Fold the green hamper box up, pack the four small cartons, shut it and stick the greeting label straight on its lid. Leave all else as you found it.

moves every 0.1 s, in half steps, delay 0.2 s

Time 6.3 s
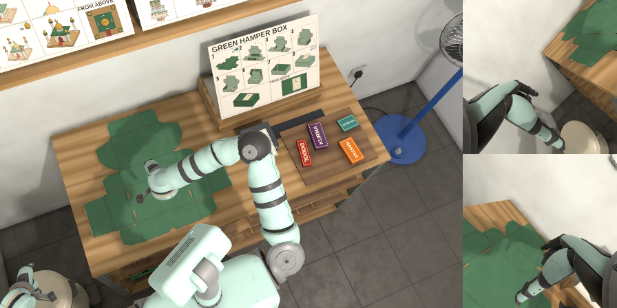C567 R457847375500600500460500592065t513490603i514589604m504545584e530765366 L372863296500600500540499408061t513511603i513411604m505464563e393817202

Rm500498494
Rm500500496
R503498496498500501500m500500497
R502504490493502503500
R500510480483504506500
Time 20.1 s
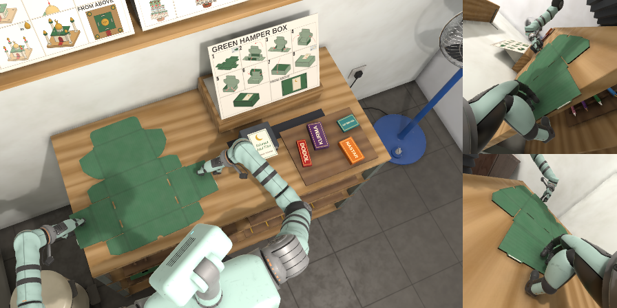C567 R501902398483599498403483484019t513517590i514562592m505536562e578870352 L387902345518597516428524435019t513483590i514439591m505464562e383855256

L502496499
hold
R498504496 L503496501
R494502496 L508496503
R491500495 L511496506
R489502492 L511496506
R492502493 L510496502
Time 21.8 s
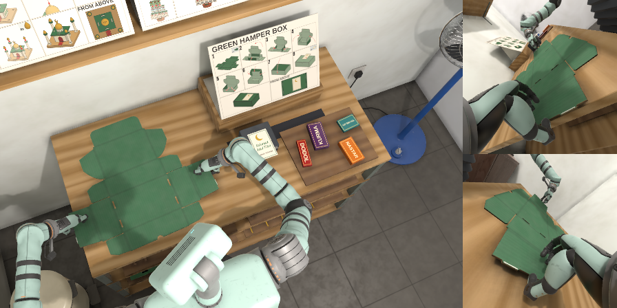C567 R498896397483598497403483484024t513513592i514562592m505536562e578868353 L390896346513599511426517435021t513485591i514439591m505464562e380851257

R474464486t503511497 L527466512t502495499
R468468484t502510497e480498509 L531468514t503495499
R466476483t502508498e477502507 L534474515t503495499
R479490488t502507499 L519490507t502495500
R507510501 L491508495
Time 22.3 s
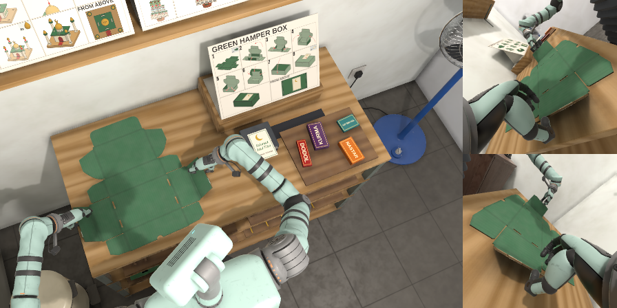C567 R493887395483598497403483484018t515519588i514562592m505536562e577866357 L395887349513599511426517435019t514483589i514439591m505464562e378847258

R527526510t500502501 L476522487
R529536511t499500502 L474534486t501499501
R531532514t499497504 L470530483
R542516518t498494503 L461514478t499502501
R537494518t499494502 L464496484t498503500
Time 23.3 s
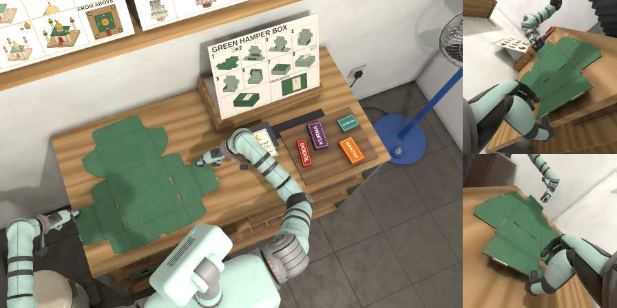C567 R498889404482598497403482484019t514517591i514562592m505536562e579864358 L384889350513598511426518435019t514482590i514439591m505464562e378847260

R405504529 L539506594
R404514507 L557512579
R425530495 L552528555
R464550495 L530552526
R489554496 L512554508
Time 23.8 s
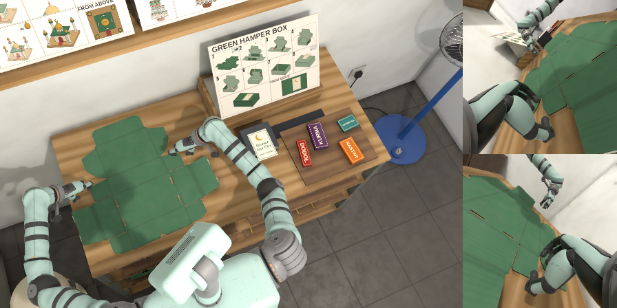C567 R473891413483598496403482484019t514517591i514562592m505536562e554858368 L393891375514598511426518435019t514483590i514439591m505464562e384849285

R498538496 L506536499
R500518496 L504518498
hold
Rt500499501
hold
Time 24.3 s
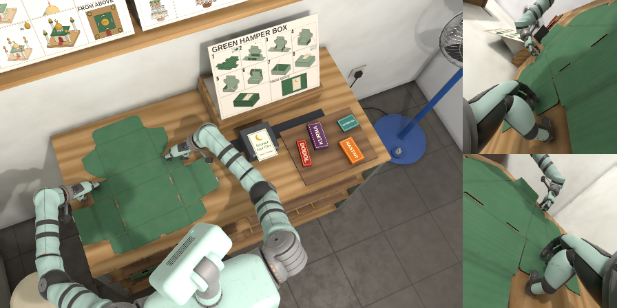C567 R470901412483598497403482484018t513518590i514562592m505536562e548860365 L396901377513598511426518435019t513483590i514439591m505464562e390853290

L502500499
Rt501498502
Lt500501501
R501496497
R502482499t501498503
R507480501
R513492505t500501500
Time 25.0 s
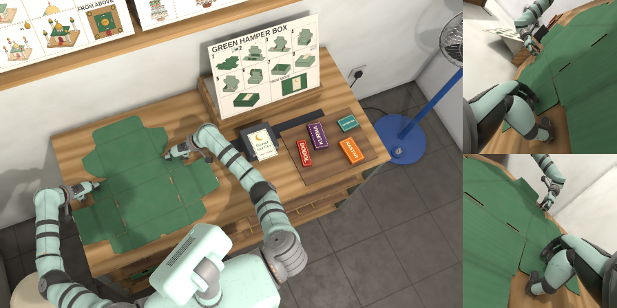C567 R470900412483599497403483484020t514517591i514562592m505536562e548860366 L396901378513599511426517434019t514483590i514439591m505464562e390853290

R513508505
R507516501500498500500
R502514499t500500499
Lt500501502
hold
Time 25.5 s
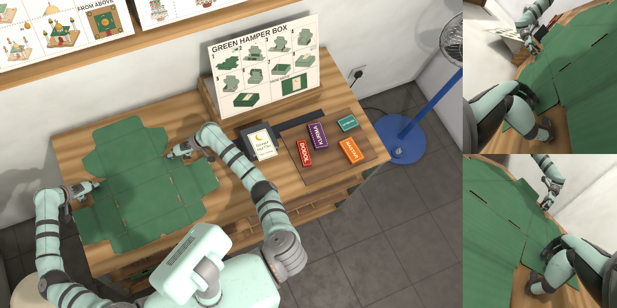C567 R472901414483598497403482484019t514517591i514562592m505536562e549860366 L396901378513599511426517434019t514483590i514439591m505464562e390853290

hold
Rt499500501 Le495490504
Le484474503
Le478464506
Rt499499501 Le479460507
Le483460510
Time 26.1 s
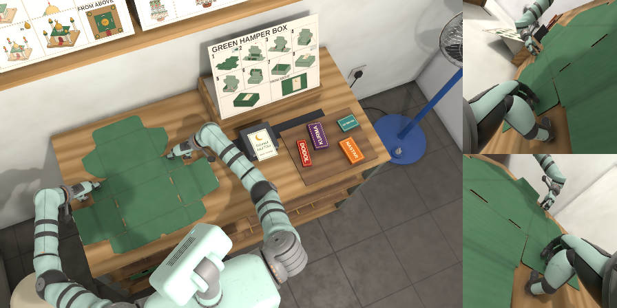C567 R472901414483598497403483483019t514517590i514562592m505536562e548860366 L396901378513599511426517435019t513483591i514439591m505464562e388850290

Le486460513
Le489462514
Lt500502500e493468514
hold
hold
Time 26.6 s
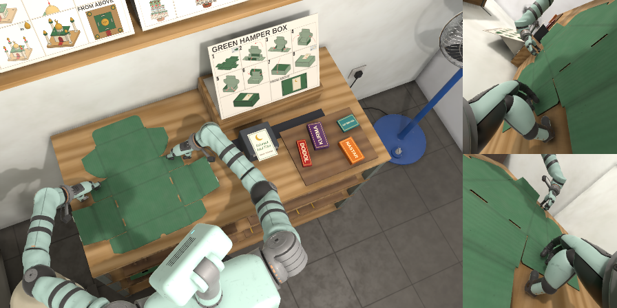C567 R472901414483599497403483484019t514517590i514562592m505536562e548860366 L396901378513599511426517434019t514483591i514439591m505464562e382839292

Rt499499502
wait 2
R496500495 L515498504
R493500494 L526498508t500502501e506512504
R490500493 L523498507t501500501e506512504
R490500493 L515498504t501500501e507506506
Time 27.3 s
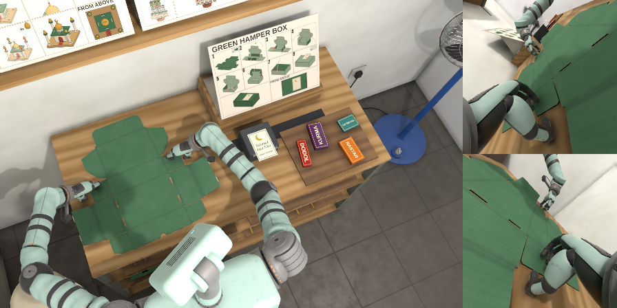C567 R472901413483599497403483484020t513517591i514562592m505536562e548860366 L397901378513599511426517434020t513484590i514439591m505464562e382836293

R493500494t501500500 L510498502
hold
R496494495t502502499 L509492500t501498500
R496486495t502503499 L510484502t501497500
R495476494 L508476503502498499500t502496499
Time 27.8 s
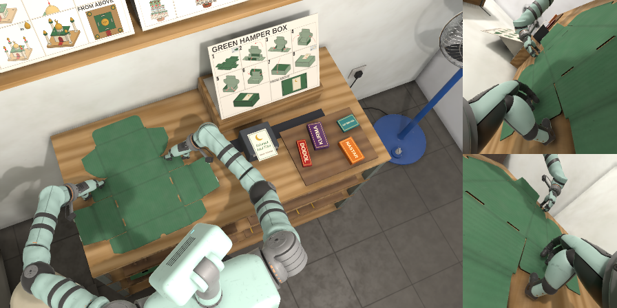C567 R470901413483599497403483483022t512514592i514562592m505536562e547860366 L400901379513599511426517435022t513486592i514439591m505464562e382837293

R494470492t502505498 L510470502t502494498
R489468492t502506498 L514468502
R487468491t503506498e487496501 L520470504t502493497
R482470491t503507497 L521472508t503492497
R480474490t503508497 L524474509t504491497
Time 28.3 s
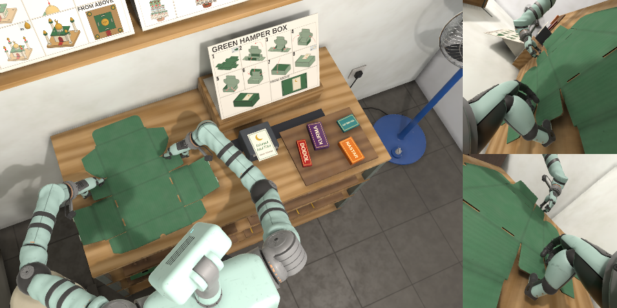C567 R469896412483599497403483483023t512513592i514562592m505536562e548859367 L400896380512599512427517434023t512487592i514439591m505464562e381834292

R476478487 L527476510
R475482485t503507499 L529480511t504492498
R470484483500500504500 L533484513502500495500
R463486482498500510500 L538486515505500491500
R462494480498502514500 L541494516508500489500
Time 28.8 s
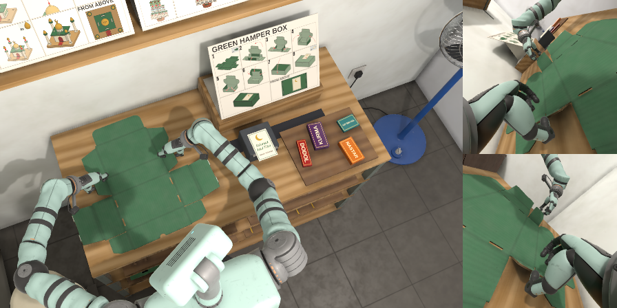C567 R465888410483599497403483483019t513517589i514562592m505536562e546857368 L405888382512599512427517434019t513482589i514439591m505464562e380830293

R464502479497502517500t501501502 L540500515512500488500t501500501
R461508478497500521500t500498504 L540506515515500484500t500502503e513530505
R460512477498500523500t499495505 L543510517516500482500t499505504
R461510478498500523500t499495503 L543512517516498482500t499505504
R466516478496500524500t498496501 L542516514515498484500t499505503
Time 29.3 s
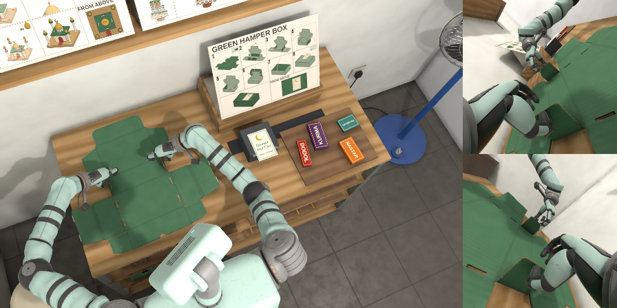C567 R454887405470595495406470484014t516523589i514562592m505536562e541860364 L415887387523595520429530437013t516477588i514439591m505464562e382834295

R468524479497500521500t498497501 L536524512515500484500t498504502
R475530483498502519500t499498500e482510486 L532530512514500487500e540566506
R482528489498502514500e488504492 L521530508511500490500e539558504
R492524493498500510500 L512526503507500492500e532544503
R498512496499500507500t500499499 L509514500506500493500e523530502
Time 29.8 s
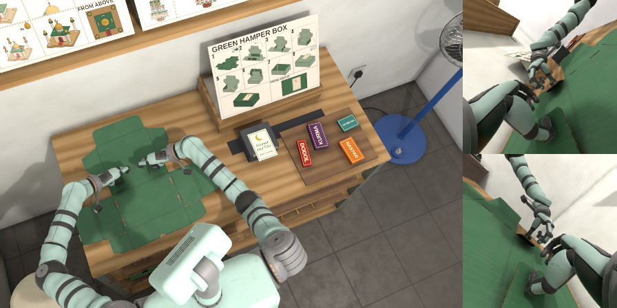C567 R444893400452587492414451486020t514517592i514562592m505536562e536865358 L426893392537587532435549442020t514484592i514439591m505464562e390848295

R502498499 L504498498t500500499e512514501
R510476502502500495500 L494476496496500506500e488484499
R519448509503500483500t501500500 L483448492489500514500
R533432513504500476500 L473432484482498519500t501499499
R543432516504500471500t500501500 L463432477481500522500
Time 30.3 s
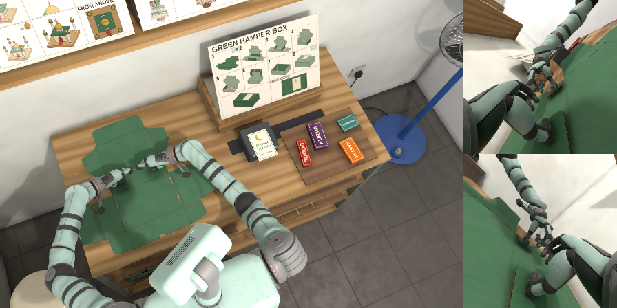C567 R443894400449586492416448486020t513516590i514562592m505536562e536866358 L427894392539586534436552443020t513484591i514439591m505464562e392853295

R560444514503500474500 L452442463484500518500
R577456508502498481500 L447454448486500513500
R577470486502498486500 L463470431487502510500
R573484462501500488500 L487482420491502509500e467460443
R570490441499500489500 L505488412493500508500
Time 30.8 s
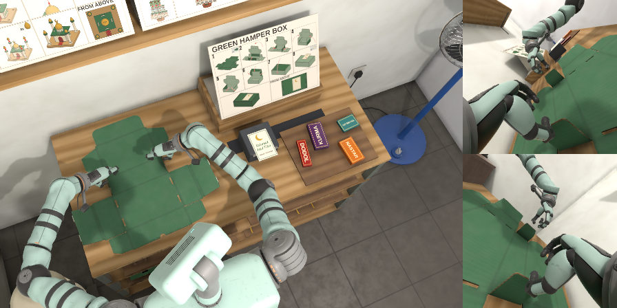C567 R458879404470595496406469484020t514517590i514562592m505536562e548858367 L414879384523595521430531436019t514483590i514439591m505464562e380834289

R567494431500498491500 L513494406494500505500
R565496430500498491500 L515496405494502505500
R565498430498498492500 L516498406494502505500
R565504430499498494500e564510468 L517504408493502503500
R563512431498498496500e561514461 L517510408495502503500
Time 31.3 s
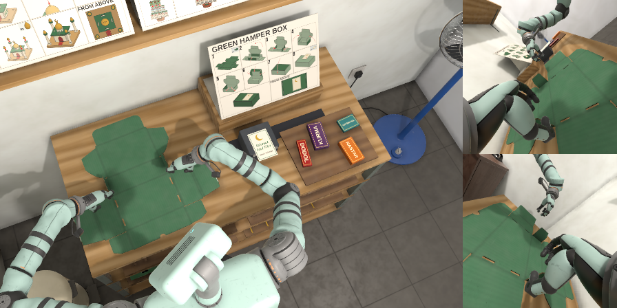C567 R478876387480598498403480484020t514517590i514562592m505536562e574861363 L415876357515598514428521434019t514483590i514439591m505464562e371821266

R563518431e563514455 L517518408
R557530434e560518448 L518530415
R536554454499500498500e534528445 L514554445
R512576479e507536448 L511576477
R499580494e493536457 L506580495
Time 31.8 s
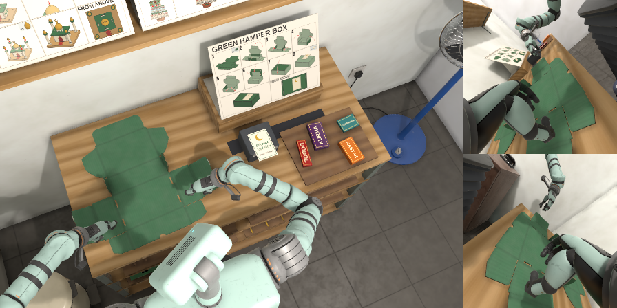C567 R493881370482598498403482484020t514517590i514562592m505536562e588864352 L418881334513598512427518434019t514483590i514439591m505464562e371815252

R496572497e488530466 L504570500
R498548496e491520476 L504546500
R500524496 L505524497
R503510496 L503510496
hold
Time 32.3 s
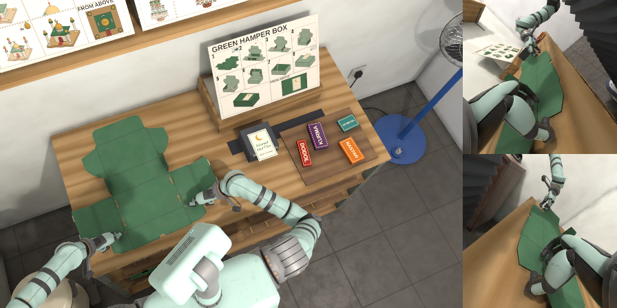C567 R494900367483598497403482484020t514517590i514562592m505536562e587873341 L420900332514598511427518434019t514483590i514439591m505464562e372827254

hold
Lt501501501
Rt501499501 L503500501
R496500497 L506498504t501501502
R491498495t502499502 L510498507
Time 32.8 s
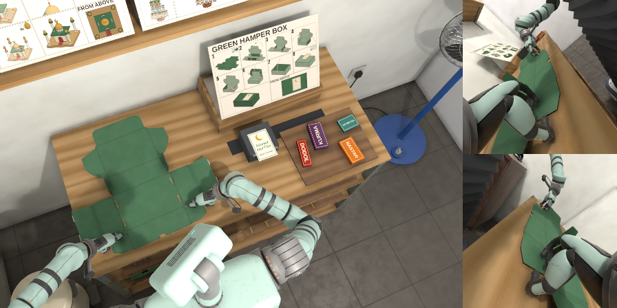C567 R494902367483599498403483484019t513518590i514562592m505536562e587873341 L420902332513599511427517434019t514482589i514439591m505464562e372828254

R490498493 L511498506
R490500493 L511500506t500501501
hold
R494500496 L508500503
R494494496t503502500 L508494503t501498500
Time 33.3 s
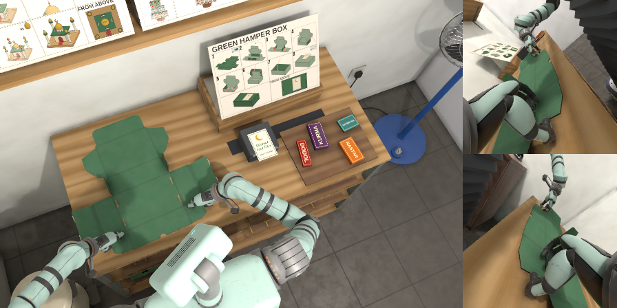C567 R493901366483599498403483484022t513515591i514562592m505536562e586873341 L422901333512599511426517434021t513485591i514439591m505464562e372828255

R494486496t503503499 L508484503t501497499
R493478494 L508476503t501496499
R494472492t502506498 L510472502t501494498
R491468491t502507497 L514470502
R487468491t502508497 L518468505t503492497
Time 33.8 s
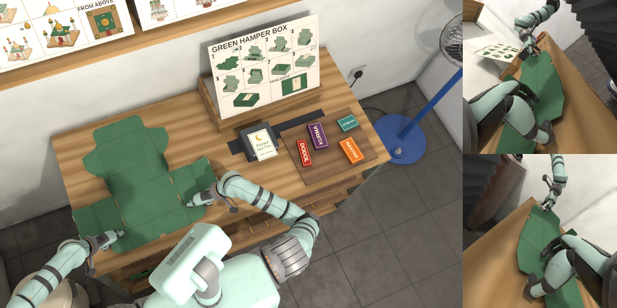C567 R492898366483599498403483483024t514513592i514562592m505536562e586873342 L422898333513599511426517434024t512487593i514439591m505464562e372826256

R482470491t503509497 L519470509t504491496e496482515
R480474490t503509497 L522472510e498486519
R477476489t503509497 L527476510t505490497e500498513
R474480486t503509498 L529480511501500497500e500504515
R468484484498502505500t502508499 L533484513504500494500t504493499
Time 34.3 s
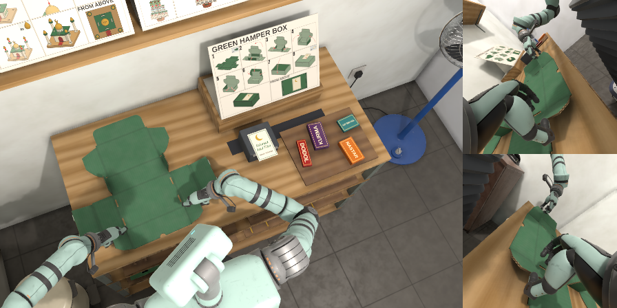C567 R489890365483599498403483483022t514515590i514562592m505536562e584870347 L425890335512599511426517435021t512484589i514439591m505464562e371821257

R465486481498502510500t502506499 L538486515506500493500t504494499
R462494480498500514500e473528480 L539494517508498489500t504497500
R462500480498500519500t500501501 L539500517511498486500t503500501
R462506480497502521500t499497503 L541504516515500484500t501504503
R461508478496500524500t498495504 L543506516517500483500t500505504
